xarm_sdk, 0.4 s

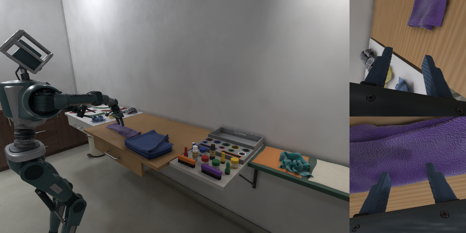R 621 28 883, 24 1 -97, -1 100 1, 51. L 496 278 951, 84 -24 -49, -51 0 -86, 44. Base. Camera -193 -1348 1403, 71 64 -29, 67 -74 -1
right.set_servo_cartesian([620.5, 27.7, 883.0, 179.7, 14.0, -179.5])
right.set_gripper_position(395)
left.set_servo_cartesian([496.3, 277.7, 950.8, -119.5, -7.3, -102.0])
left.set_gripper_position(338)
base.move(0.0, 0.0, 0.0)

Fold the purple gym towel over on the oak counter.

right.set_servo_cartesian([626.6, 30.9, 853.4, 179.7, 12.9, -179.9])
left.set_servo_cartesian([496.4, 277.7, 950.9, -119.5, -7.3, -102.1])
base.move(0.1, -0.2, 0.0)
